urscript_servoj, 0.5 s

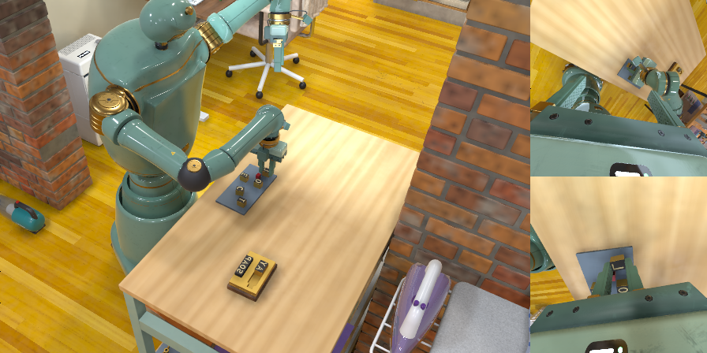R joints 90 10 -79 93 -144 122 124, 479 7 36, 0 0 -100, 100 7 0, 23. L joints 150 57 -97 119 156 -100 119, 411 185 310, 22 -31 -92, 35 -86 37, 110. Torso joints 239. Base. Camera 1021 -1075 1185, -32 64 -70, 87 49 4
servoj([1.5718, 0.1821, -1.3855, 1.6211, -2.5122, 2.1336, 2.1687]) # right
rq_move(201) # right
servoj([2.6109, 0.9972, -1.6987, 2.0709, 2.7183, -1.7540, 2.0768]) # left
rq_move(0) # left
set_torso([0.239])
set_base([0.000, 0.000, 0.0000])

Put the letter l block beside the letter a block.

servoj([1.6686, 0.2310, -1.3570, 1.6373, -2.4472, 2.1964, 2.1113]) # right
rq_move(254) # right
servoj([2.6105, 0.9959, -1.6989, 2.0703, 2.7179, -1.7535, 2.0770]) # left
set_base([0.000, 0.000, 0.0002])
